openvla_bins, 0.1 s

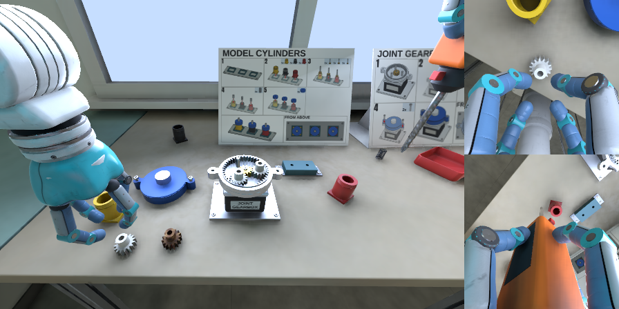R 243 -125 168, 0 82 57, 1 -57 82, 35, tips 0 -24 122, 23 0 122, 0 24 122, -25 0 122. L -182 96 262, -1 82 57, 19 -56 81, 31, tips 0 22 123, 22 0 123, 0 -23 123, -22 0 123. Base. Head 0 35. Camera 1158, 0 -82 -58

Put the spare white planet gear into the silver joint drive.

128 128 128 128 128 128 41 128 128 128 128 128 128 128 128 128 128 128 128 127 128 128 128 128 128 62 128 128 128 128 128 128 128 128 128 128 128 128 128 128 128 128 128
